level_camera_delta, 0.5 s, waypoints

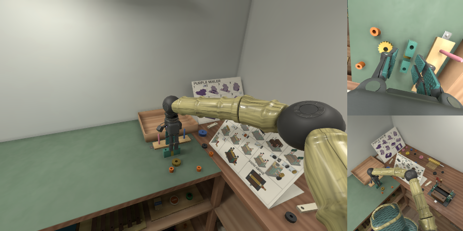R -10 517 638, 0 100 -1, -35 1 94, 45. Base. Camera 598, 0 47 88, 100 0 0

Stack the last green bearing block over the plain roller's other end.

R500539509501500500500
